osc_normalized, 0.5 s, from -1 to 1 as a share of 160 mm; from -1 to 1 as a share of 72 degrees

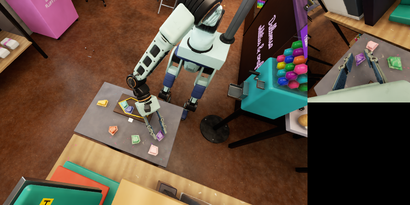R 579 -11 53, 43 61 -66, 81 -58 0, 44. Base. Camera 757 26 745, -41 -17 -90, -42 91 2

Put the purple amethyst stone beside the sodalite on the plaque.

[-0.004, -0.004, -0.103, 0.000, 0.000, -0.007, 0.47, 0.000, 0.000, 0.000]
